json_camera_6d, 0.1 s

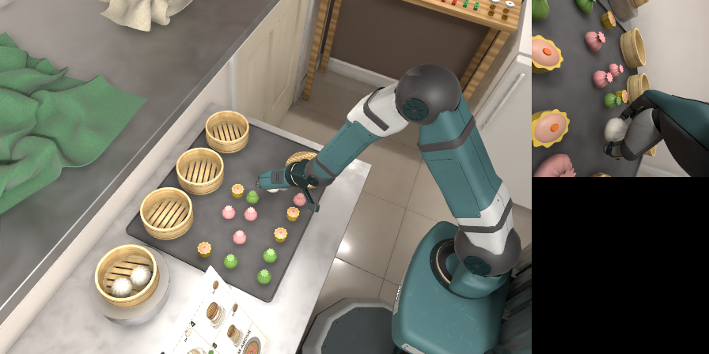R 19 22 1179, 1 11 99, -100 -3 2, 26, tips 15 18 124, 15 75 126, 6 43 68. Base. Camera 1016, 7 -58 -81
{"arm": {"position": [0.019, 0.022, 1.179], "rotation": [-0.032, 0.993, -0.112, -0.999, -0.031, 0.015], "gripper": 0.026, "thumb": [0.015, 0.018, 0.124], "index": [0.015, 0.075, 0.126], "middle": [0.006, 0.043, 0.068]}, "base": [0.000, 0.000, 0.000]}

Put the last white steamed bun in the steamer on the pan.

{"arm": {"position": [-0.006, 0.020, 1.138], "rotation": [0.028, 0.993, -0.110, -0.999, 0.025, -0.021], "gripper": 0.012, "thumb": [0.016, 0.027, 0.123], "index": [0.016, 0.066, 0.124], "middle": [0.006, 0.043, 0.065]}, "base": [0.000, 0.000, 0.000]}
